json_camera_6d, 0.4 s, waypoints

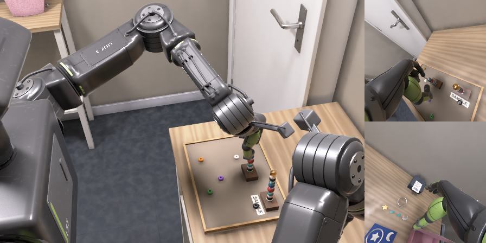R 278 165 609, 5 74 67, 98 -15 9, 96, tips 15 -12 123, 21 106 124, 4 106 125, -13 107 122, -28 104 102. L 171 67 978, 7 74 67, -42 63 -65, 13, tips 18 -26 107, 18 -66 108, 7 -44 68, -10 -42 60, -22 -40 54. Base. Camera 853, -5 -74 -67
{"right": {"position": [0.278, 0.165, 0.609], "rotation": [-0.167, -0.658, 0.734, 0.985, -0.151, 0.088], "gripper": 0.096, "thumb": [0.015, -0.012, 0.123], "index": [0.021, 0.106, 0.124], "middle": [0.004, 0.106, 0.125], "ring": [-0.013, 0.107, 0.122], "little": [-0.028, 0.104, 0.102]}, "left": {"position": [0.171, 0.067, 0.978], "rotation": [0.903, 0.238, -0.357, -0.423, 0.631, -0.650], "gripper": 0.013, "thumb": [0.018, -0.026, 0.107], "index": [0.018, -0.066, 0.108], "middle": [0.007, -0.044, 0.068], "ring": [-0.010, -0.042, 0.060], "little": [-0.022, -0.040, 0.054]}, "base": [0.000, 0.000, 0.000]}

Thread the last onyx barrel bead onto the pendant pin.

{"right": {"position": [0.279, 0.166, 0.609], "rotation": [-0.166, -0.659, 0.734, 0.985, -0.150, 0.088], "gripper": 0.096, "thumb": [0.015, -0.012, 0.123], "index": [0.021, 0.106, 0.124], "middle": [0.004, 0.106, 0.125], "ring": [-0.013, 0.107, 0.122], "little": [-0.028, 0.104, 0.102]}, "left": {"position": [0.178, 0.184, 0.985], "rotation": [0.993, -0.040, -0.111, -0.054, 0.677, -0.734], "gripper": 0.014, "thumb": [0.017, -0.026, 0.107], "index": [0.018, -0.068, 0.108], "middle": [0.007, -0.044, 0.074], "ring": [-0.010, -0.041, 0.064], "little": [-0.021, -0.040, 0.059]}, "base": [0.000, 0.000, 0.000]}
